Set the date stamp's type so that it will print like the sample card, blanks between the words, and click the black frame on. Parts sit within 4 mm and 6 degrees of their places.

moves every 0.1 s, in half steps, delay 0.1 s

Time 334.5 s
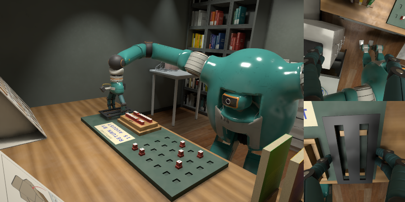C517 R460584483500600500437500578086t500446646i512549646m488549647e495512548 L618514370500600499423500564126t500575645i512426647m488426647e683491360

R500498500t500540493
R500494500t500534495i500472497m500473497
R500490500500502500500t500527497i500477498m500479498e501508502
R500484500500506500500t500518498i500489500m500490500
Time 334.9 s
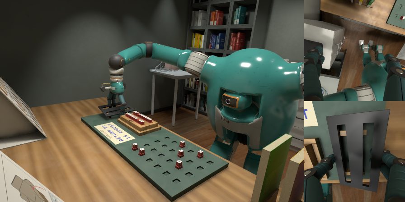C517 R460583483500600500438500578071t500452646i512540645m488540646e495512548 L618514370500600499423500564126t500575645i512426647m488426647e683491360

R500478500500512500500t500512499i500495501m500496501
R500472500500518500500t500509499i500497501m500498501
R503468497500522500500t500506500i500498501m500499501
R508468491500526500500t500504500i500498500m500499500
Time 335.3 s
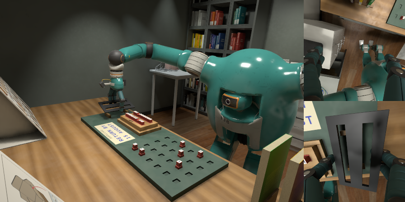C517 R460577483500600500448500586074t500451645i512542646m488542647e495513548 L618514370500600499423500564126t500575645i512426647m488426647e683491360

R513472486500528500500t500503500i500498500m500499500
R518478482500528500500t500503500i500499500m500499500
R523486479500530500500t500502500m500499500
R524490476500532500500t500502500
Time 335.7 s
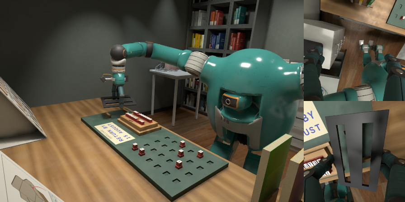C517 R464572479500600500468500595076t500450645i512543646m488543647e494512547 L618514370500600499423500564126t500575645i512426647m488426647e683491360

R526494474502534499500t500501500m500499500
R526496474500536500500i500499500m500500501
R524498474500536500500
R524500474500536500500
